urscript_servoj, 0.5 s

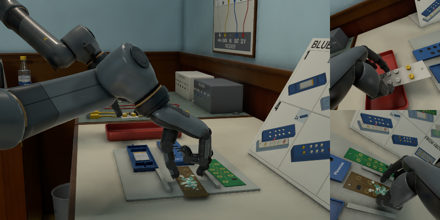R joints 1 31 -44 114 -12 -76 72, 480 -149 27, 4 4 -100, 95 -32 3, 18, tips 17 23 123, 26 69 125, 6 44 75, -13 40 67. L joints 6 81 -53 131 7 -40 96, 442 212 75, 3 -29 -96, -100 -9 0, 15, tips 17 -24 123, 25 -69 125, 6 -44 67, -13 -41 60. Torso joints 709. Camera 230 -805 275, 29 94 -19, 95 -30 0
servoj([0.0208, 0.5431, -0.7594, 1.9977, -0.2174, -1.3310, 1.2575]) # right
rq_move(208) # right
set_thumb([0.017, 0.023, 0.123]) # right
set_index([0.026, 0.069, 0.125]) # right
set_middle([0.006, 0.044, 0.075]) # right
set_ring([-0.013, 0.040, 0.067]) # right
servoj([0.1058, 1.4175, -0.9206, 2.2901, 0.1153, -0.6938, 1.6772]) # left
rq_move(214) # left
set_thumb([0.017, -0.024, 0.123]) # left
set_index([0.025, -0.069, 0.125]) # left
set_middle([0.006, -0.044, 0.067]) # left
set_ring([-0.013, -0.041, 0.060]) # left
set_torso([0.709])

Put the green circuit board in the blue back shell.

servoj([0.1898, 0.4879, -0.7411, 1.9068, -0.1054, -1.3979, 1.1799]) # right
rq_move(226) # right
set_thumb([0.018, 0.028, 0.122]) # right
set_index([0.025, 0.064, 0.124]) # right
set_middle([0.006, 0.044, 0.074]) # right
servoj([0.1067, 1.4170, -0.9209, 2.2897, 0.1161, -0.6942, 1.6766]) # left
rq_move(254) # left
set_thumb([0.018, -0.030, 0.122]) # left
set_index([0.025, -0.063, 0.124]) # left
